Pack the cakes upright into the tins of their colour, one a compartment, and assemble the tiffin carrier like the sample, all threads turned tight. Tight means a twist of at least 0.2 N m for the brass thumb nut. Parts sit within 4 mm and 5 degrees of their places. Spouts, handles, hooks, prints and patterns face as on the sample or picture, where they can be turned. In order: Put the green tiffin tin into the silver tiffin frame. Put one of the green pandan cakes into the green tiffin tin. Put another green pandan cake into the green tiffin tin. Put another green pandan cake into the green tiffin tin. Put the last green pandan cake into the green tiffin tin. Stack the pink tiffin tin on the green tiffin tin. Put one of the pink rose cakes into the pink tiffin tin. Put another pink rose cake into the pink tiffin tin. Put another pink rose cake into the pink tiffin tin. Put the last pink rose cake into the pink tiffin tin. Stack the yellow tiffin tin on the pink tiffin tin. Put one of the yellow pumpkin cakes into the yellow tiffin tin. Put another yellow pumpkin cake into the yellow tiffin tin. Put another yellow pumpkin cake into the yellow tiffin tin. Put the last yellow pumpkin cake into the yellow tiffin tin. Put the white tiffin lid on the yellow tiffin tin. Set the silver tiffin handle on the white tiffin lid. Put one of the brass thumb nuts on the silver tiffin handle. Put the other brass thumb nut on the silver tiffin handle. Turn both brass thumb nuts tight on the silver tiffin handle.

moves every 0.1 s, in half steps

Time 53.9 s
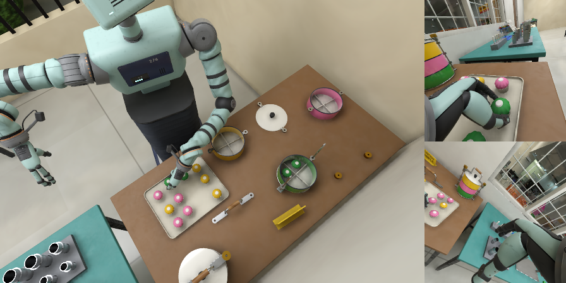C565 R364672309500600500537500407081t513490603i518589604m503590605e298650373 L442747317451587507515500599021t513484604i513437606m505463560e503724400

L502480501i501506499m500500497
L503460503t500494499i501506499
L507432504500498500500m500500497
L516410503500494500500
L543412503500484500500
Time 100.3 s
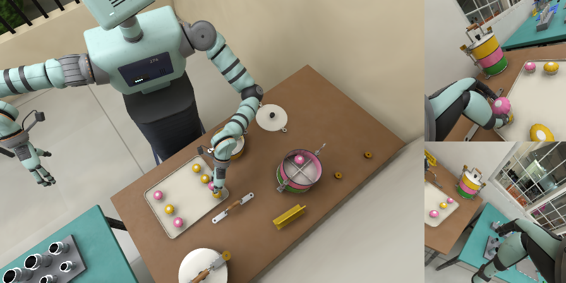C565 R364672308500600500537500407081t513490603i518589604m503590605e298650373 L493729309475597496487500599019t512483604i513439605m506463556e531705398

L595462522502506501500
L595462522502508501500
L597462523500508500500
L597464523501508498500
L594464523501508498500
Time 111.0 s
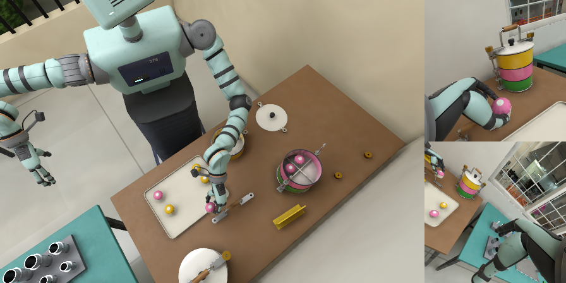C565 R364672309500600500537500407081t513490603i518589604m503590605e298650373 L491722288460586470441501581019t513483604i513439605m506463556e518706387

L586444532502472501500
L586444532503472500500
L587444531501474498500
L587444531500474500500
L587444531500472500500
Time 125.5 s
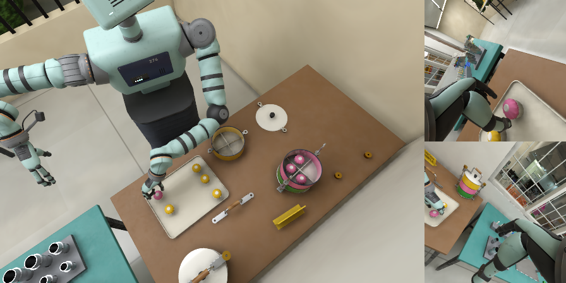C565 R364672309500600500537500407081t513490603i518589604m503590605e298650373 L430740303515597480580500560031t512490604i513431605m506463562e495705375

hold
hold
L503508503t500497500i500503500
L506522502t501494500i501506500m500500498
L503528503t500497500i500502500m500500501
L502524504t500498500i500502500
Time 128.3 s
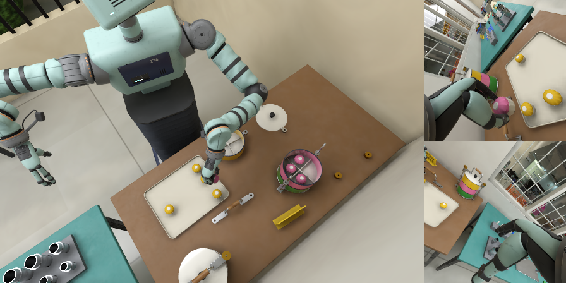C565 R364672309500600500537500407081t513490603i518589604m503590605e298650373 L493712312522597487550500587019t513483604i513440605m506463556e535695393

L594450513500482500500e537470527
L594450513500482500500
L594452513500480500500
L594454513501480498500
L596456515501482498500
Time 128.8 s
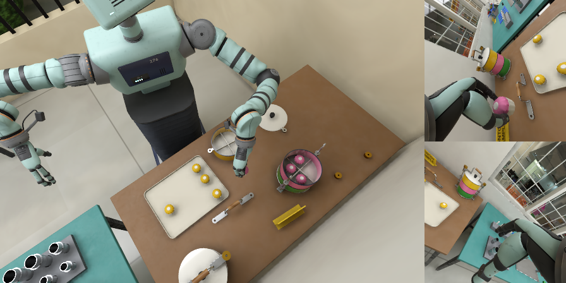C565 R364672309500600500537500407081t513490603i518589604m503590605e298650373 L520700315524597492533500594019t513483604i513440605m506463556e545686401

L599466515500482500500
L602478514498480499500e516488527
L603492516498480499500
L603506516500480500500
L600522513501480498500
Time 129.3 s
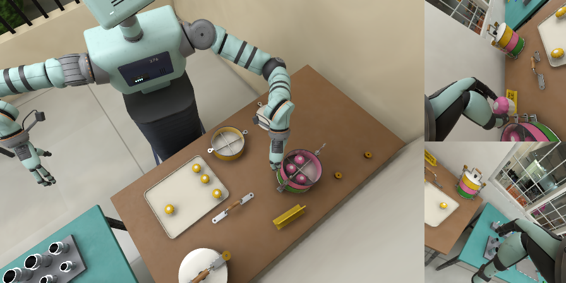C565 R364672309500600500537500407081t513490603i518589604m503590605e298650373 L548696319525597496515500599019t513483604i513440605m506463556e551682410

L597532513500480497500
L594540513500480497500
L592544514498482499500
L589548514498482499500
L584554513501484498500
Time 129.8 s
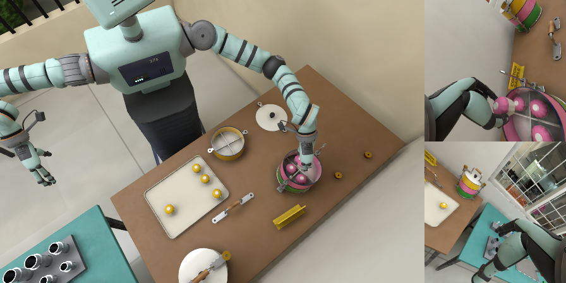C565 R364672309500600500537500407081t513490603i518589604m503590605e298650373 L575708322525597501497500600019t513483604i513440605m506463556e551684414

L569568510501486498500
L547576507498490499500
L523564504
L506542502500498497500
L499518502t499496500
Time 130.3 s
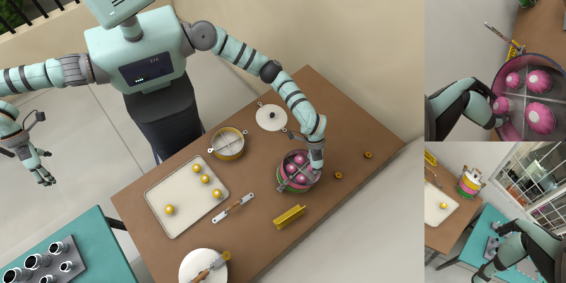C565 R364671309500600500537500407081t513490603i518589604m503590605e298650373 L587725324525597503489500599019t513483604i513440605m506463556e549690413

hold
hold
L499498502t500494499i501506499
hold
hold
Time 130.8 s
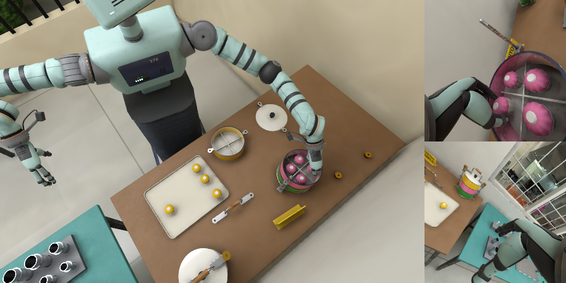C565 R364672309500600500537500407081t513490603i518589604m503590605e298650373 L587726324526597503489500599018t512482604i513440605m506463556e548690413

hold
hold
L497496503
L496496502
hold
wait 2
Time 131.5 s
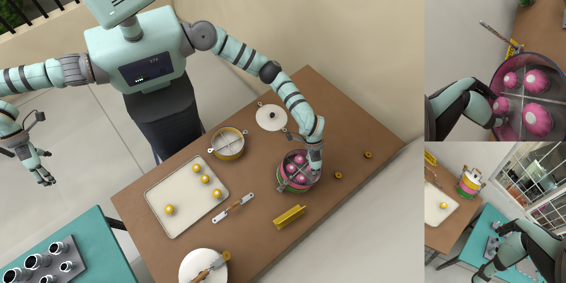C565 R364672309500600500537500407081t513490603i518589604m503590605e298650373 L586726324526597503489500599018t512482604i513440605m506463556e548690413

L500506503
L500516503
L499518502
L499514502t501496499i500504499
Lt500499500i500501500
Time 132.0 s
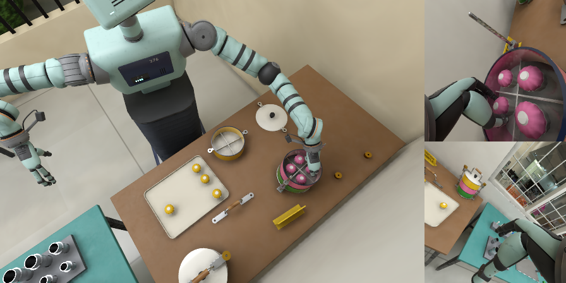C565 R364672309500600500537500407081t513490603i518589604m503590605e298650373 L586730324526597503489500599018t512483604i513440605m506463556e548692413

Lt500501500i500499500
Lt500501500i500499500
Lt500502500i500498500
Lt500502500i500498500
Lt500505500i500495500m500500501
Li500495500m500500504
Lm500500505
Lm500500505
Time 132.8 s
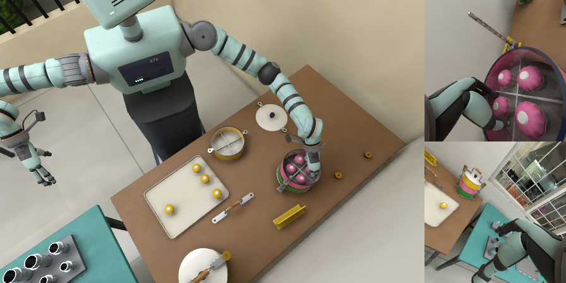C565 R364672309500600500537500407081t513490603i518589604m503590605e298650373 L586730324526597503489500599028t512489604i513433605m506463559e548692413

L499492502
L499478502t501500500
L495462503499502504500
L485448505499504513500
L475446505499508523500
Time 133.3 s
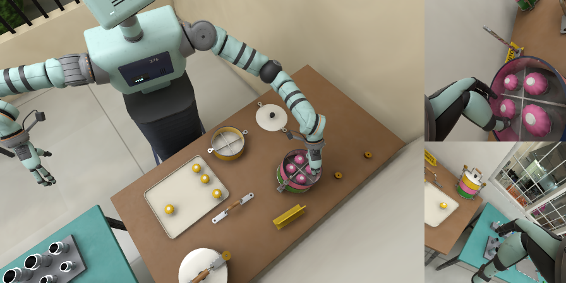C565 R364672309500600500537500407081t513490603i518589604m503590605e298650373 L585723324522598502491500600028t513489604i513433605m506463562e549689414

L466462505499510531500
L462480504499510534500
L462492504499510534500
L461500505499512534500
L461504505499512534500
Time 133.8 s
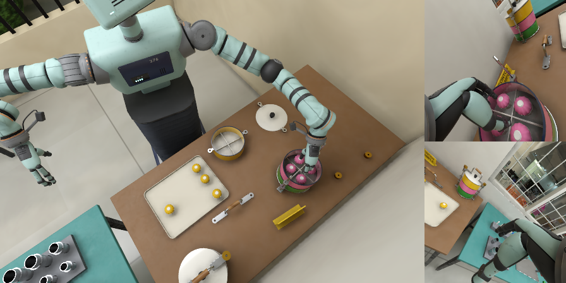C565 R364672309500600500537500407081t513490603i518589604m503590605e298650373 L573718325491600501501499600028t513489604i513433605m506463562e549688412

L465510504499510531500
L476520503500506521500
L486524504501504511500
L495514503
hold
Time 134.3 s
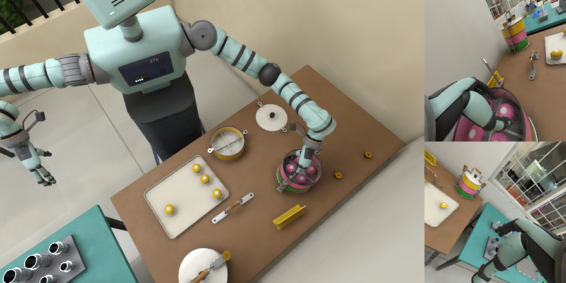C565 R364672309500600500537500407081t513490603i518589604m503590605e298650373 L567723325474597502507500600028t513489604i513433605m506463562e547690410

hold
L499510502
L499522502
L500526503
L500524503t500497500i500503500
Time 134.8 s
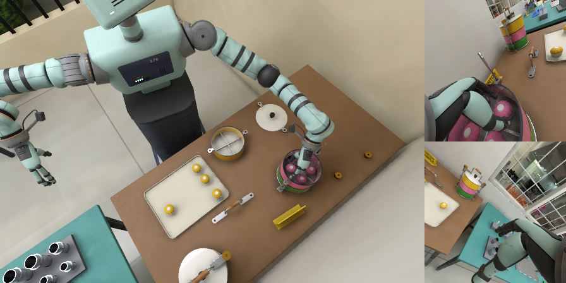C565 R364672309500600500537500407081t513490603i518589604m503590605e298650373 L567728325474597502507500600028t513489604i513433605m506463562e546692410

L500516503t500495500i500505500
Lt500495500i500505500
L499496502t500496500i500505500
Lt500499500i500502500
Lt500495499i500505499m500500499
Lm500500497
Lt500494499i500506499
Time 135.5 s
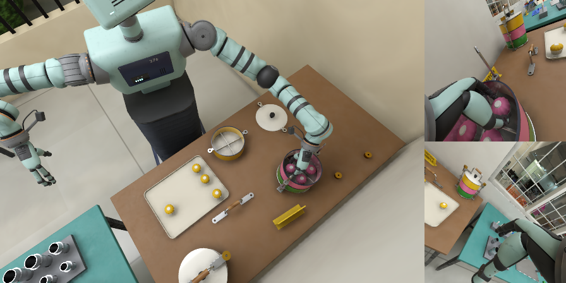C565 R364672309500600500537500407081t513490603i518589604m503590605e298650373 L567730325474597502507500600021t513485604i512438605m506463561e546693410

Lm500500497
Lm500500497
L499494502
L497492503
L496494502
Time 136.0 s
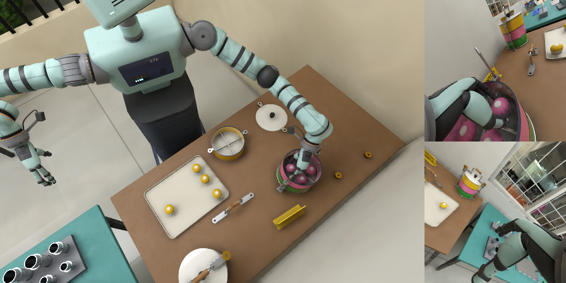C565 R364672309500600500537500407081t513490603i518589604m503590605e298650373 L567730325474597502507500600020t513484604i512439605m506463557e546693410

L496498502
L497500503
L497502503t500496500i501504500m500500499
L499500502t500499500i500501500
Lt500501500i500499500m500500501
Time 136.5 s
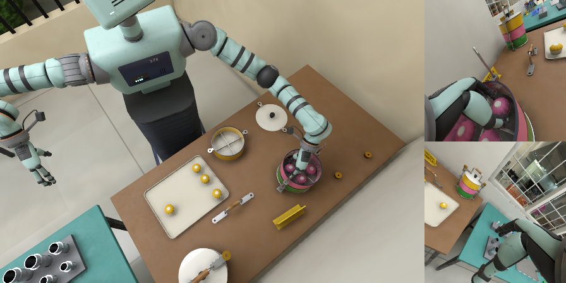C565 R364672309500600500537500407081t513490603i518589604m503590605e298650373 L567730325474597502507500600020t513484604i512439605m506463556e546693410

Lt500502500i500498500m500500501
Lt500502500i500498500
Lt500503500i500497500
Lt500503500i500497500
Li500497500m500500501
L500492503m500500503
L500478503i500498500m500500504
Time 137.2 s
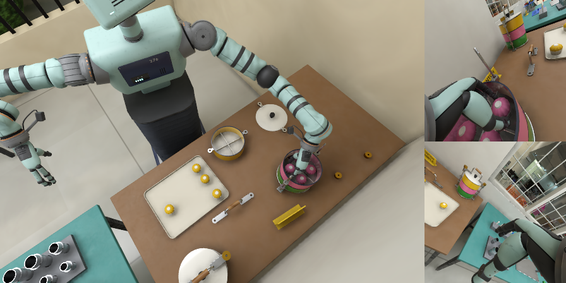C565 R364672309500600500537500407081t513490603i518589604m503590605e298650373 L567729325474597502507500600027t512488604i512434605m506463559e546693410

L497460503m500500504
L492434506
L484416512498502499500t500497500i500503500
L455442527500504494500t500495500i500505500e513498540
L424480545499506492500t500495500e507522562
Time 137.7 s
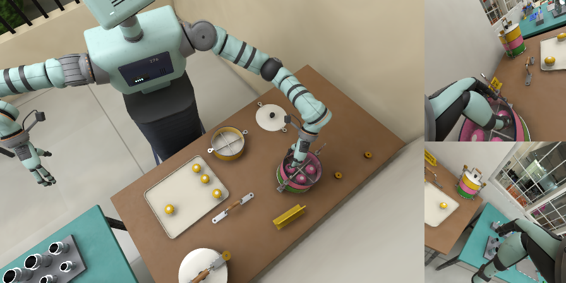C565 R364672309500600500537500407081t513490603i518589604m503590605e298650373 L560715329478598502509500600023t512485604i512436605m506463562e550689416

L413510554498510490500t500496500i500505500
L412526556497510492500t500496500i500505500
L410536554498510493500t500496500i500505500
L410536554499510492500
L410534554499510492500t500497500i501504500e485530551
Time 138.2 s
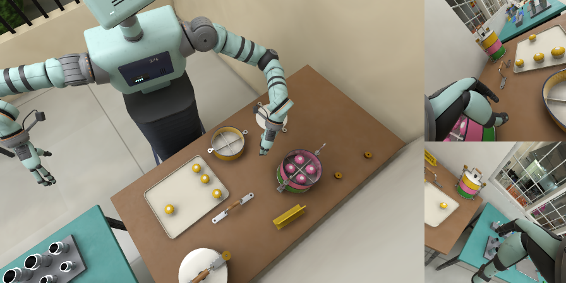C565 R364672309500600500537500407081t513490603i518589604m503590605e298650373 L535723344488599501518501598015t513480604i512442605m506463562e549697435

L410534554499510492500t500499500i500501500
L410536554498508490500t500498500i500503500
L410534554498508490500t500499500i500499500
L413532554499510492500e472534532
L420532549499510492500
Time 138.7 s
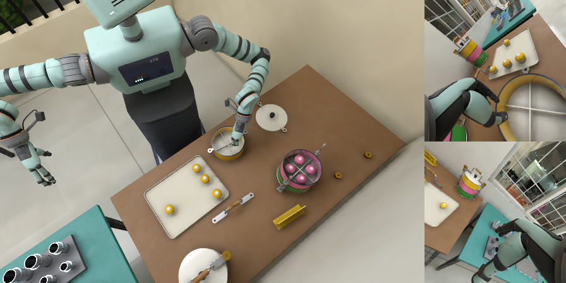C565 R364672309500600500537500407081t513490603i518589604m503590605e298650373 L511733359498600500526500597013t513479604i513443605m506463562e543705447

L445532532
L473528516501502498500
L491516508500502500500
hold
hold
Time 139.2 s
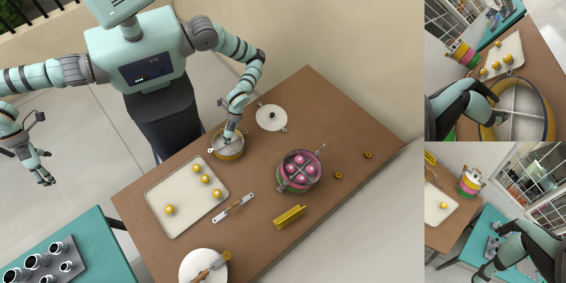C565 R364672309500600500537500407081t513490603i518589604m503590605e298650373 L505738362500600500528500596013t513479604i513443605m506463562e538710451

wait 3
L502498501
hold
hold
L500510503
L502524501t500496499i500505499
L502536501t500499500i500501500
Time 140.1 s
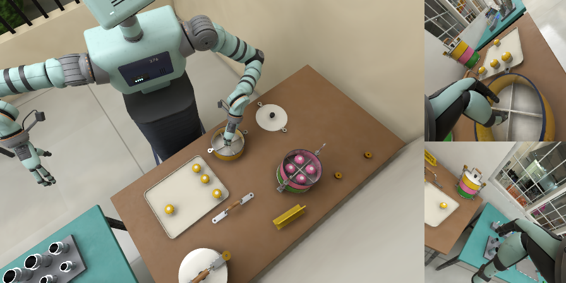C565 R364672309500600500537500407081t513490603i518589604m503590605e298650373 L506742362500600500528500596010t513477604i513445605m506463562e537711451

L500544503t500497499i500503499
L500538503t500501500i500499500
L499528502t500499500i500501500
L502516501t500498501i500502501
Lt500497501
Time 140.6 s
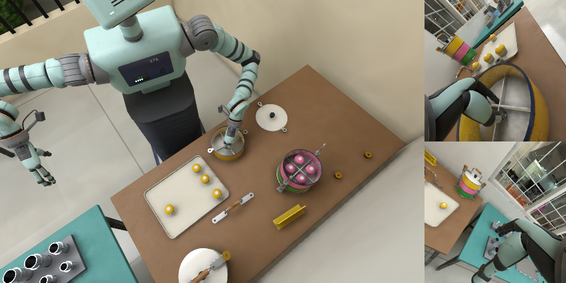C565 R364672309500600500537500407081t513490603i518589604m503590605e298650373 L506750362500600500528500596008t513476604i513446605m506463562e533714454

L499498502t500496500i500504500
L499498502t500495500i501506500
Lt500495500i501506500
Lt500496500i501506500
Lt500499499i500503499
Lt500495498i501506497m500500499
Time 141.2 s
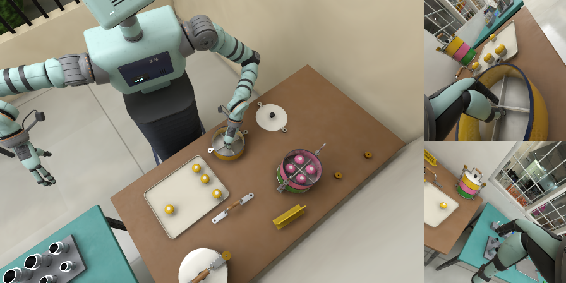C565 R364672309500600500537500407081t513490603i518589604m503590605e298650373 L506750362500600500528500596001t513471605i514452606m506463562e533715454

L502496501t500495498i501504498m500500497
L506482500t500494499i501505499
L512464495500498500500m500500497e512490489
L532446485500496500500m500500497
L552430474500494500500i500506498
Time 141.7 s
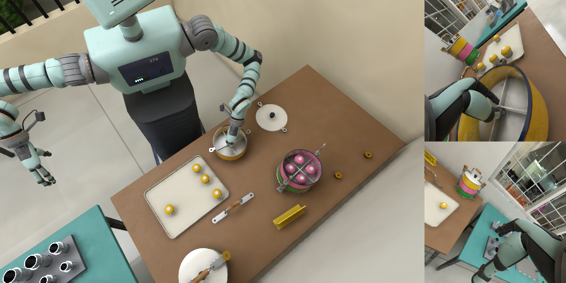C565 R364671309500600500537500407081t513490603i518589604m503590605e298650373 L509744360500600500526500596000t513470605i514452606m506463558e537712451

L565422469500494500500t501494498i501507497m500500498
L569422467500494500500t501492497i501508497m500500498
L567420466498494499500t501491497i501508497m500500498e536452465
L567420466498494499500t501490497i501509497m500500498e532454464
L566422467500494500500t501489496i501510496m500500498e530452465
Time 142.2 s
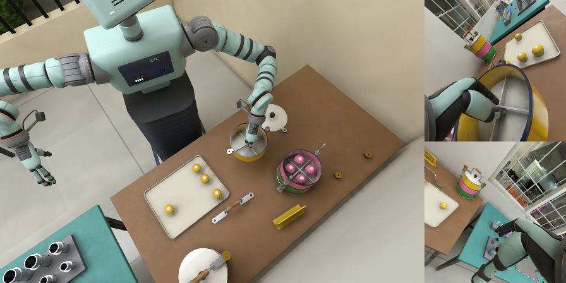C565 R364672309500600500537500407081t513490603i518589604m503590605e298650373 L528723350500600500521500598000t513470604i513453605m506463555e548697442

L566422467500494500500m500499498e527452463
L567420466498494499500
L567422466498494499500t501490497
L569422467500492500500
L570426466500492500500
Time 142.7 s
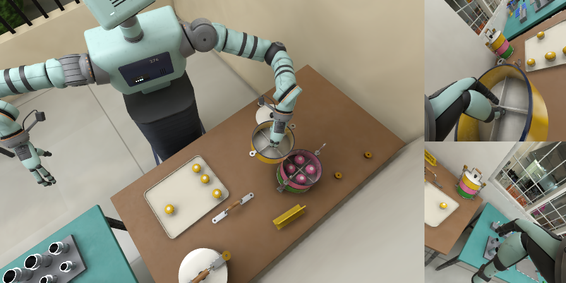C565 R364671309500600500537500407081t513490603i518589604m503590605e298650373 L547702340499600500515500599000t513470604i513453605m506462553e555683431

L575440462498494499500
L584456459498494499500
L588480454498492499500
L588506454500492497500
L568540464
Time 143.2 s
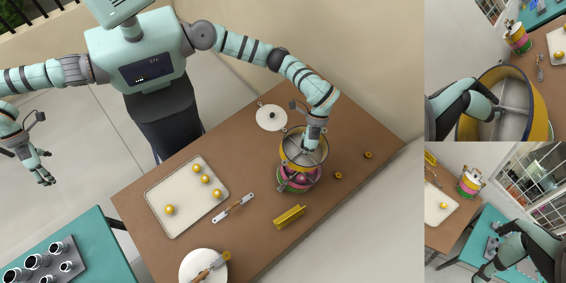C565 R364672309500600500537500407081t513490603i518589604m503590605e298650373 L571694328499600500509500600000t513470604i513453605m506462553e554676415

L544568477
L521564492498498499500
L504544501
L499522504
hold
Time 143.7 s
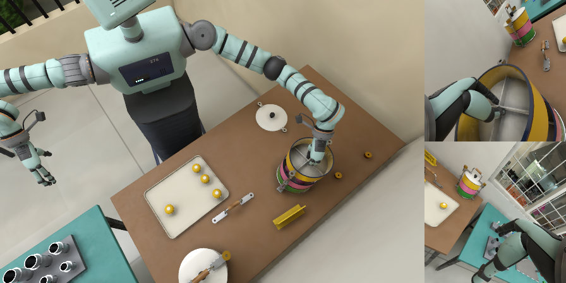C565 R364671309500600500537500407081t513490603i518589604m503590605e298650373 L577707325499600500508500600000t513470604i513453605m506462553e551682411

L497498500500500497500
L497496500
hold
hold
hold
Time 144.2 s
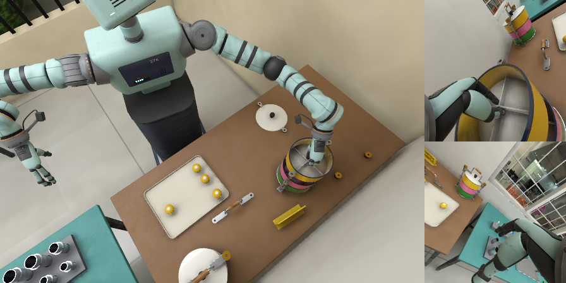C565 R364672309500600500537500407081t513490603i518589604m503590605e298650373 L577708324500600500508500600000t513470604i513453605m506462553e551682411

hold
hold
hold
L497494503
hold
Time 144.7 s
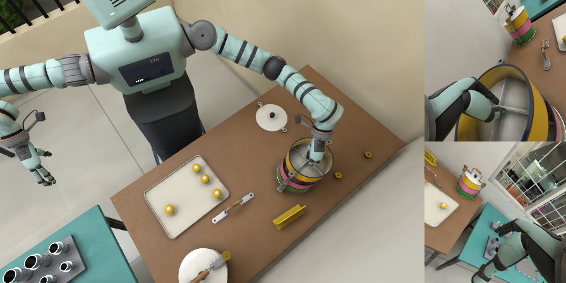C565 R364672309500600500537500407081t513490603i518589604m503590605e298650373 L577707324500600500508500600000t513470604i513453605m506462553e551682411

hold
hold
L499500502497498503500
L500502503496494505500
L500504503496494505500
L499504504496496505500e494514500
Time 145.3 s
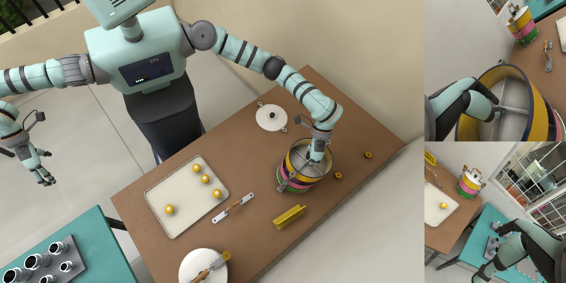C565 R364672309500600500537500407081t513490603i518589604m503590605e298650373 L577709324497600498504502600000t513470604i513453605m506462553e551683412

L497506503t502489496
L499506502
L499506502
L499504502
L499502502
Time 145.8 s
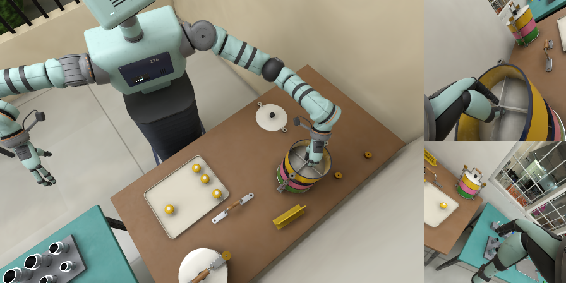C565 R364672309500600500537500407081t513490603i518589604m503590605e298650373 L577711324496600497504503600000t513469604i513453605m506462553e550686412

hold
hold
hold
L499506504
L499518504
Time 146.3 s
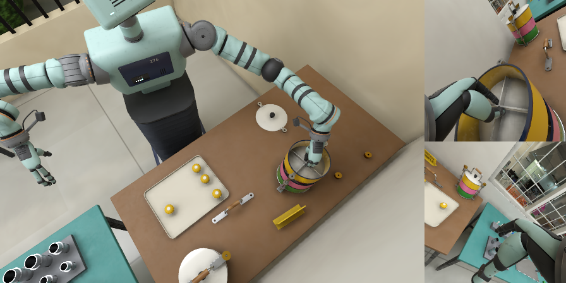C565 R364672309500600500537500407081t513490603i518589604m503590605e298650373 L577714325496600497503503600000t513469604i513453605m506462553e550686413

L499526502
L499530502
L499524502
L499514502t501492498i501508498
Lt500497499i500503499
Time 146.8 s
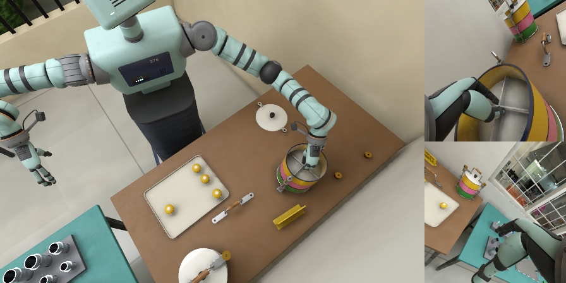C565 R364671309500600500537500407081t513490603i518589604m503590605e298650373 L577720324496600497504504600000t513469604i513453606m506462553e549690413

Lt500501500i500499500
Lt500501500
Lt500502500i500498500
Lt500502500i499498500
Lt500506500i499494500m500500501
Lt500507500i499492500m500499503
Lt500505500i500494500m500501505
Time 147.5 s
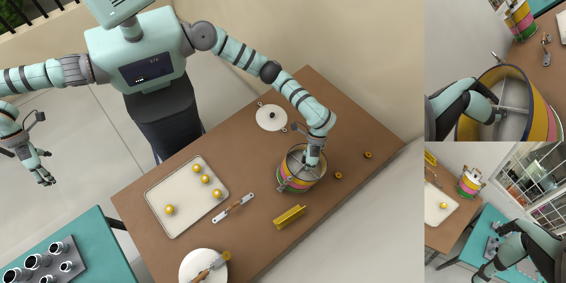C565 R364672309500600500537500407081t513490603i518589604m503590605e298650373 L577720324496600497504503600009t513476604i513446606m506462554e549690413

Lm500503505
L500492503m499501505
L500478503m499500504
L497460500
L490432499500498500500m500500502
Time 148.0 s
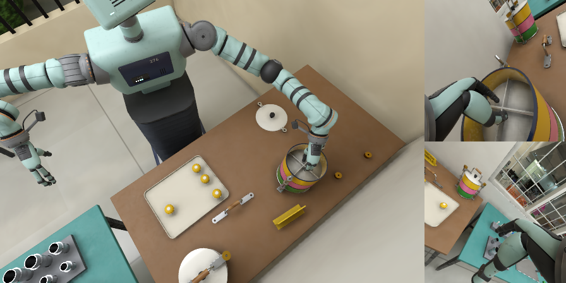C565 R364672309500600500537500407081t513490603i518589604m503590605e298650373 L576716324496600497504503600012t513478604i513443606m505464561e549688413

L477416499500494500500t500503500i500497500
L447428491500488500500t500509500i500492500
L419452483500484500500t500512500i500489500
L406478479501482498500
L401502477501480498500
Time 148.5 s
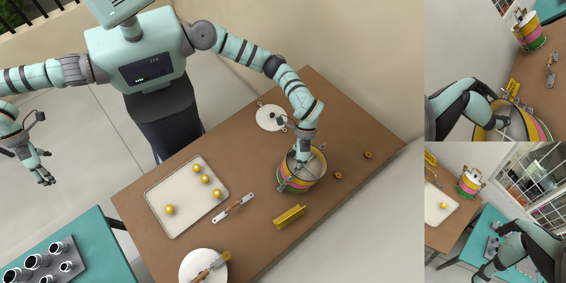C565 R364671309500600500537500407081t513490603i518589604m503590605e298650373 L560701321498600497491503600027t513488605i513433606m505464562e551683413

L401520477502478501500
L404532480502478501500e478530473
L406542479500480500500
L411548480500480500500
L412548482502478501500
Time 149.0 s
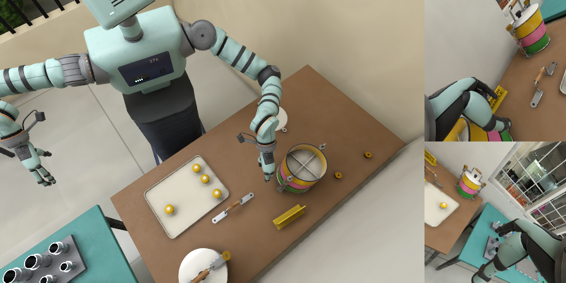C565 R364672309500600500537500407081t513490603i518589604m503590605e298650373 L534712314499600498471502596030t513490604i513431606m505464562e546690406

L412550482502478501500
L412550482500480500500
L414550480500480500500
L411550480502478501500
L412550482503478500500
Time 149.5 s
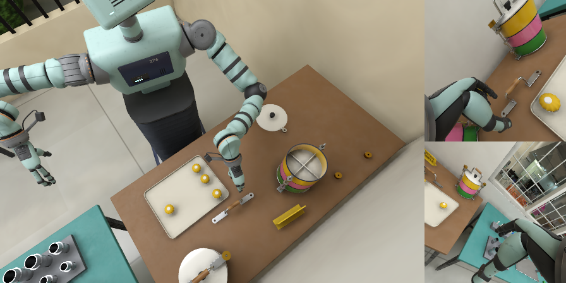C565 R364672309500600500537500407081t513490603i518589604m503590605e298650373 L509726308499600499452500588030t513490604i513431606m505464562e532701394

L417548483501480498500
L424544484500482500500
L453538490500490500500
L480530499500496500500
L493516502
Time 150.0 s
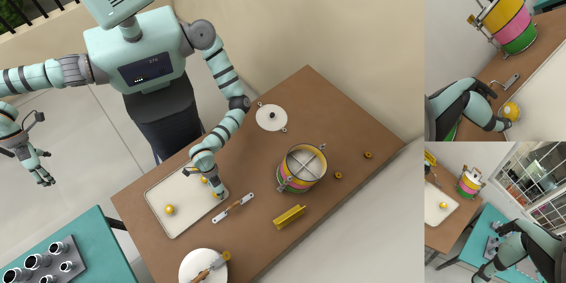C565 R363672308500600500537500407081t513490603i518589604m503590605e298650373 L492739304500600501440500580030t513490604i513431606m505464562e517707387

L500502503
hold
hold
hold
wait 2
L503498503
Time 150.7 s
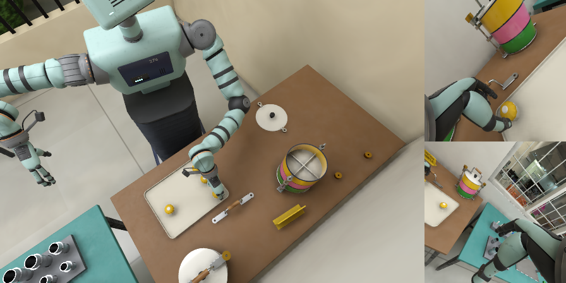C565 R364672309500600500537500407081t513490603i518589604m503590605e298650373 L492739304500600500441500580030t513490604i513431606m505464562e517707387

hold
hold
L502498501t500499500
L503510503i500501500
L502522504
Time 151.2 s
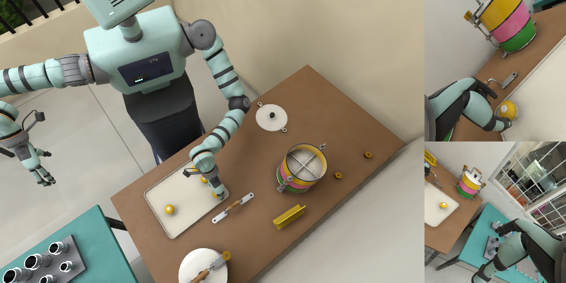C565 R364672309500600500537500407081t513490603i518589604m503590605e298650373 L493742304500600500441500580029t513490604i513432606m505464562e517707387

L502526504t500499500
L500524503t500497500i500502500
L500514503t500495500i500505500
Lt500495500
L500498503t500496500i500506500
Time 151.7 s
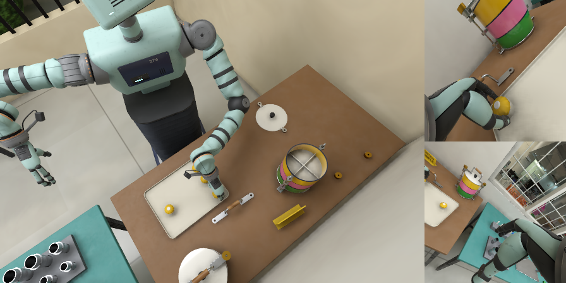C565 R364672309500600500537500407081t513490603i518589604m503590605e298650373 L493746304500600500441500580023t513486604i513436606m505464562e517709388

Lt500496500i500506500
Lt500498500i500504499
Lt500495499i500505498m500500498
L503496503i500505499m500500497
L507484504498498499500t500493499i500506499
